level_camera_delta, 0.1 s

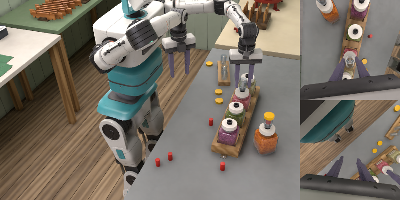R 61 858 1310, 0 100 0, 96 0 26, 54. L 335 939 1305, 0 100 0, -100 0 8, 41. Base. Camera 1096, -5 61 79, 100 8 0

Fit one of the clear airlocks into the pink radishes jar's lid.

R500500500 L500499500500500500507 B500500500
